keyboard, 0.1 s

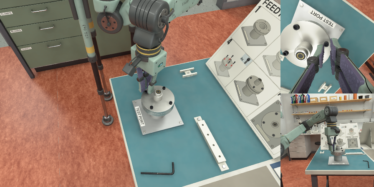R 15 486 418, 0 100 0, -72 0 70, 12. Base. Camera 591, -1 78 63, 100 2 0

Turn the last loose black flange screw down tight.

> a4 s6
